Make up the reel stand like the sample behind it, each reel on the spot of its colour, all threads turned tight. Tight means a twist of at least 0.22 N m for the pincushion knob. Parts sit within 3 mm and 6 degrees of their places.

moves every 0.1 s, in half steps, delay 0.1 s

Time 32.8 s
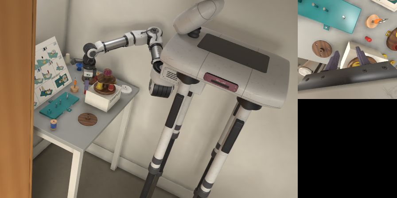C534 R470762626500600501484499599051e548680665

R535502393497510499500
R538512395499510498500
R536528399500510500500
R531554417500510500500
R523572437499510498500e447544497
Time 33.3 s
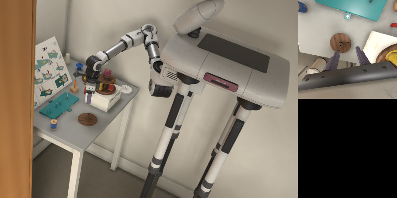C534 R479766603500600501491499600051e541678663

R514570464499508498500e461546499
R504552485
R502526499
R500510500
hold
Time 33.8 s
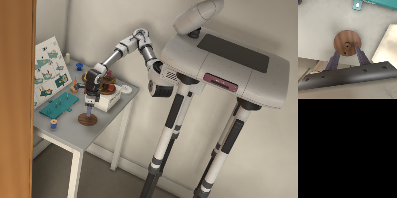C534 R481779596500600500496500600051e532686663

hold
hold
R500526500500500500492
R500552500
R500562500
R500550500
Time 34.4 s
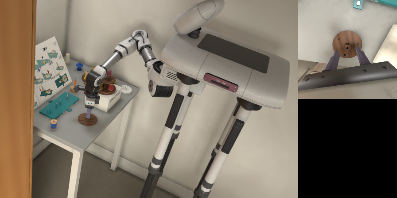C534 R481784596500600500496500600051e531689662

R500528500500500500492
hold
R500498500501500502492
R500498500
R500500500500500500492
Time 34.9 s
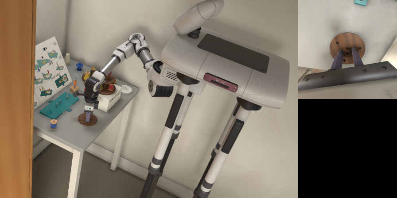C534 R481791596500600500496500600027e529693662

hold
hold
R500474500
R498446501500500500492
R496414505
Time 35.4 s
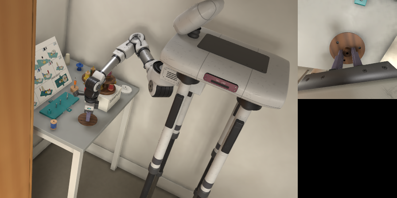C534 R481789596500600500496500600025e529692662

R494398513
R486396533
R474408555
R464434579497498499500
R458460595
